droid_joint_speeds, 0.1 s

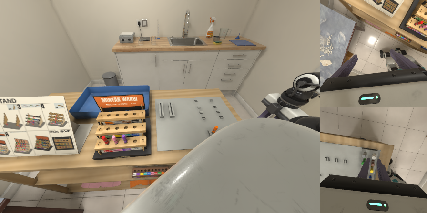R joints 82 139 -96 112 -88 77 -85, 80 -612 118, 1 1 -100, -83 55 0, 28. L joints 115 68 -87 111 -71 110 -133, 380 330 324, 0 0 -100, 0 -100 0, 128. Torso joints 391. Base. Head -37 45. Camera 135 -49 563, 56 -43 -71, -60 -80 0

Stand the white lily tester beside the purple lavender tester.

[0.02, -0.02, -0.17, -0.04, -0.06, -0.15, -0.02, 0.78, 0.00, 0.01, 0.00, 0.01, 0.00, 0.00, 0.00, 0.00, 0.000, 0.000, 0.000, 0.00, 0.00, 0.00]
